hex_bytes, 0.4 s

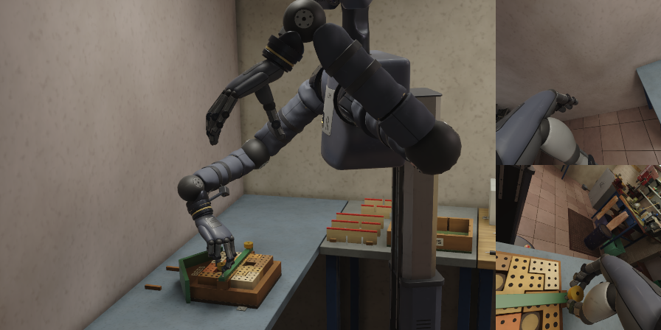R -95 680 1640, 0 100 0, 66 0 -75, 19, tips 15 29 124, 25 61 125, 7 64 125, -10 43 56, -22 41 51. L -10 229 1145, 0 100 0, 100 0 6, 96, tips 15 12 123, 21 -106 124, 4 -106 125, -13 -107 122, -28 -104 102. Base. Camera 797, -1 24 97, 100 4 0

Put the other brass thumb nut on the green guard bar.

80E7F183B80A81C801F5B800800800800800800800800800800800800800800800800800800800800800000800800800800800800800800800800800800800800800800800800
